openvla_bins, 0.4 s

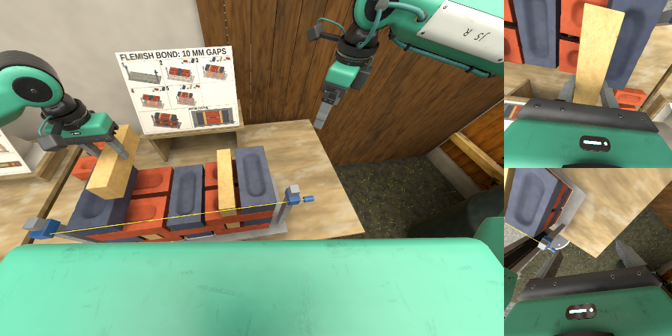R 193 -146 429, -1 56 83, 57 -68 46, 105. L -381 -35 461, -1 56 83, -99 12 -9, 46. Base. Head -1 56. Camera 736, 0 -56 -83

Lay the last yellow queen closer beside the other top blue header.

128 128 128 128 128 128 244 146 154 120 129 130 128 83 128 128 128 128 128
